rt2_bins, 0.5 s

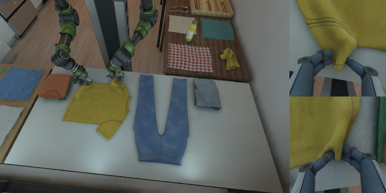R 321 -107 15, 0 -2 -100, -8 -100 2, 13, tips 0 -14 141, 12 16 144, -12 16 144. L 254 93 16, 0 0 -100, 15 -99 0, 20, tips 0 18 142, 12 -20 144, -12 -19 144. Base. Camera 826 329 838, -48 -2 -88, -11 99 3

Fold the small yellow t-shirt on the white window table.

0 128 131 128 128 128 128 242 128 132 127 128 124 127 128 124 127 128 128 128 128 128 128 255 128 123 128 128 133 128 128 133 128 128 128 128
